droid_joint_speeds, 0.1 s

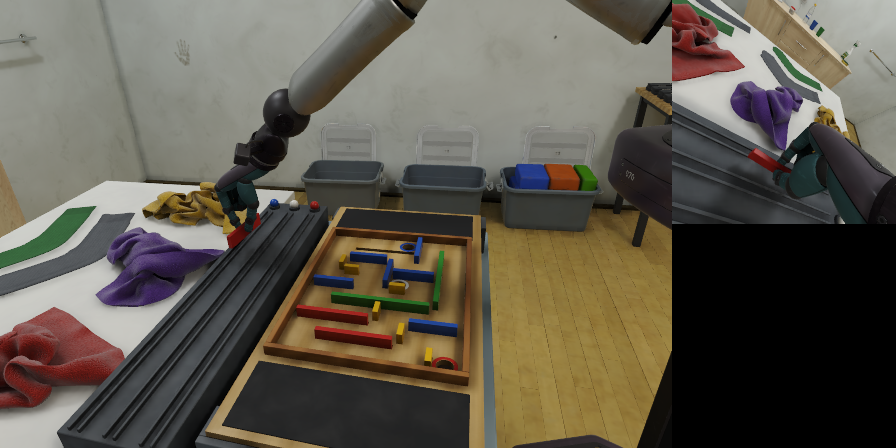R joints 37 67 13 65 -32 14 22, 673 -325 102, -1 2 -100, 88 -47 -2, 0, tips 15 35 124, 16 54 126, 6 44 68, -10 41 61, -21 40 55. Torso joints 770. Base. Camera 561 451 481, -7 -89 -45, -99 11 -6

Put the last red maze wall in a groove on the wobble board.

[-0.72, -0.44, -0.98, 0.79, 0.43, -0.07, 1.17, 1.00, 0.000, 0.000, 0.000, 0.000, 0.000, 0.000, 0.000, 0.000, 0.000, 0.000, 0.000, 0.000, 0.000, 0.000, 0.000, 0.000, 0.000, 0.000, 0.00]
